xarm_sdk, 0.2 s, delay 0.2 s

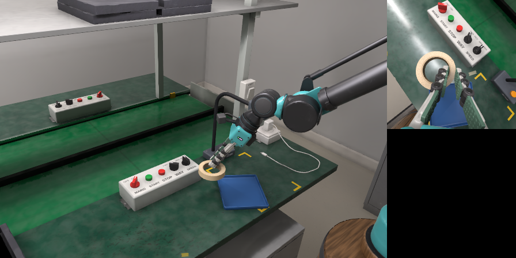R 714 236 169, 39 34 -85, 66 -75 0, 15. Camera 93 844 765, 67 -56 -49, -62 -78 3
arm.set_servo_cartesian([714.3, 235.7, 169.4, 180.0, -31.5, 41.1])
arm.set_gripper_position(107)

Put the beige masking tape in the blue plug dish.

arm.set_servo_cartesian([678.3, 155.8, 129.7, 180.0, -31.0, 40.8])
arm.set_gripper_position(2)
